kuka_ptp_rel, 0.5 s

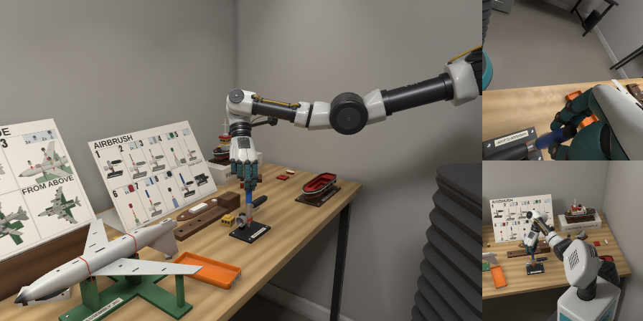R joints 63 18 36 45 -109 -100, 571 -313 161, 0 0 -100, -9 100 0, 11, tips 16 33 124, 25 59 126, 5 59 126, -10 43 56, -22 42 51. Torso joints 400. Base. Camera 641 625 538, -5 -95 -31, -100 5 0

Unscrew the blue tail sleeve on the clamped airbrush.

PTP_REL {A1 -5.96, A2 1.38, A3 10.49, A4 4.00, A5 1.03, A6 9.17}
GRIP(23.1)
SET_thumb({thumb_x 0.3, thumb_y -3.9, thumb_z 0.1})
SET_index({index_x -0.5, index_y 6.7, index_z -0.3})
SET_middle({middle_x 1.0, middle_y 5.4, middle_z -0.1})
SET_ring({ring_x 0.3, ring_y -2.2, ring_z 7.8})
SET_little({little_x 0.4, little_y -2.4, little_z 3.6})
